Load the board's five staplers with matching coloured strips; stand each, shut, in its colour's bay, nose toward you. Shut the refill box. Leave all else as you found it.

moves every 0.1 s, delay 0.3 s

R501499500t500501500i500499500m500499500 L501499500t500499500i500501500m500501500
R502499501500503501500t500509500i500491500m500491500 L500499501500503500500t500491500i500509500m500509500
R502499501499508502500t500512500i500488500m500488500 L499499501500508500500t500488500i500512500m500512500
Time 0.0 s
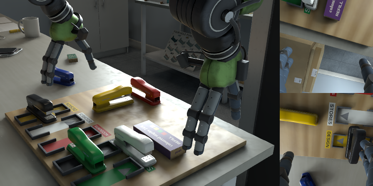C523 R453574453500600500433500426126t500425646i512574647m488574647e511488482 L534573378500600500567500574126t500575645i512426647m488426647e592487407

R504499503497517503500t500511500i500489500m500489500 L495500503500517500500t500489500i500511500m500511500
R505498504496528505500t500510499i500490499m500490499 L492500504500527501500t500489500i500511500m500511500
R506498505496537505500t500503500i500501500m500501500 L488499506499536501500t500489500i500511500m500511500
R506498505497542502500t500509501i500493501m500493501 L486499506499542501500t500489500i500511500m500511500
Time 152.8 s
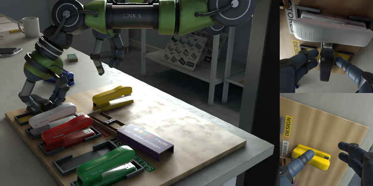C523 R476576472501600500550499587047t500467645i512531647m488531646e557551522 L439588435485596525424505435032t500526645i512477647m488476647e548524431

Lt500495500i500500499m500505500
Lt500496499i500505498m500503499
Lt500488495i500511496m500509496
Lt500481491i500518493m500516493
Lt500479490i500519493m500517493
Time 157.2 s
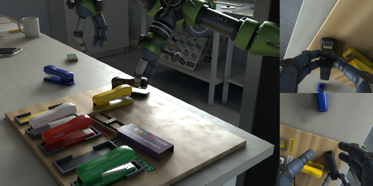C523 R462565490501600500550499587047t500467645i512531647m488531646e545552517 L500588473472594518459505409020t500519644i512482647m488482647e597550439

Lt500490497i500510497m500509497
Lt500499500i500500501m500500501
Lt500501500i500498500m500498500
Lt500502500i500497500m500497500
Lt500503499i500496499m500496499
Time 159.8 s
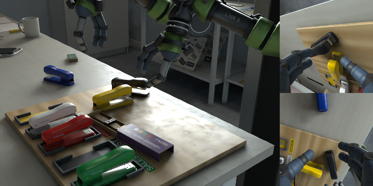C523 R462565490501600500550499587047t500467645i512531647m488531646e545552517 L504581467446581525530546416055t500537645i512465647m488465647e604551434

R504500499500499500500 L510497487541477490500
R509502497500498500500 L509497487541478488500
R517505492501495500500 L509497487540478485500
R527508487501492500500 L509497488539478483500
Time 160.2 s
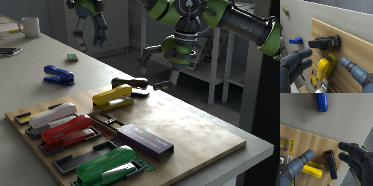C523 R462565490501600500550499587047t500467645i512531647m488531646e545552517 L507580463441569542554572457055t500537645i512464647m488465647e611552430

R538512483502488499500 L509496489537477481500
R548515479502485499500 L509497489534475479500
R554517476502483499500 L509497490531473477500
R557518475502482499500 L509497490528470475500
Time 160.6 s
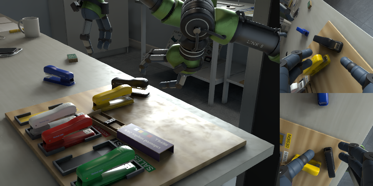C523 R467566488501600501546499589047t500467645i512531647m488531646e548552518 L509579460439558554570572501055t500537645i512464647m488465647e615552430

R554517476502483499500 L508496491524467475500
R549516478502485499500 L508496491520464476500
R540513482502488499500 L509496492517462480500
R531509487501491499500 L510497492513460485500
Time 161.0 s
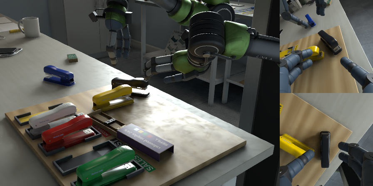C523 R485573479501600505526495596047t500467645i512531647m488531646e561551523 L512578455435554554576539552055t500537645i512464647m488465647e618552430

R520505492501494499500 L509497493510464491500
R511503496 L507497495506471495500
L505498496504481498500
hold
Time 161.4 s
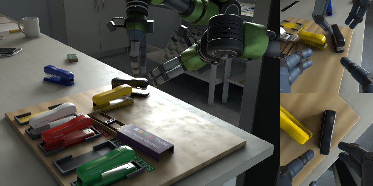C523 R498577474501600507513493599047t500467645i512531647m488531646e568549531 L514577452428560535551512585055t500537645i512464647m488465647e628551432

L501499499501496500500
hold
hold
hold
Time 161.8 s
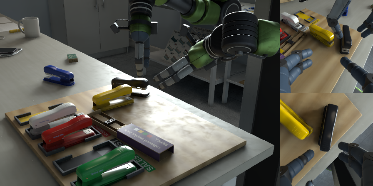C523 R500578473501600508511492599047t500467645i512531647m488531646e568549532 L516577451424561522532506595055t500537645i512464647m488465647e637549432

L498505505
L494511509
L488520517
L484526523
L485526522
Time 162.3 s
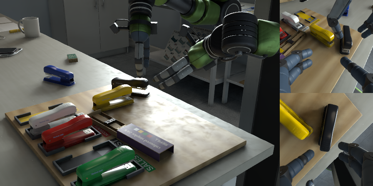C523 R500578473501600508511492599047t500467645i512531647m488531646e568549532 L515577451424561521531506595055t500537645i512464647m488465647e638549432

L488520518
L493512511
hold
hold
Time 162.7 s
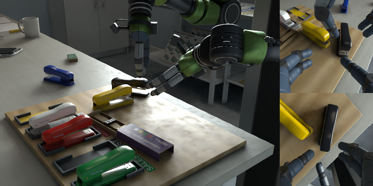C523 R500578473501600508511492599047t500467645i512531647m488531646e568549532 L511584457424561521531506595055t500537645i512464647m488465647e634550430

hold
hold
R501504500499500501500 L496504502
R501510500 L491509504
R501519500 L487514506
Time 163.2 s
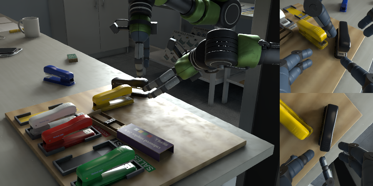C523 R500578473501600508511492599047t500467645i512531647m488531646e568549532 L509587460424561521531506595055t500537645i512464647m488465647e632550429

R501526500 L486516506
R501525500499499501500 L489514505
R501521500 L493510504499500500500
R501512500 L497506502
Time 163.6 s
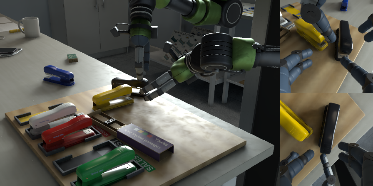C523 R500581473501600507511493599047t500467645i512531647m488531646e570548533 L506591461424561521531506595055t500537645i512464647m488465647e629551429

R501506500500500500500
hold
hold
Lt500502501
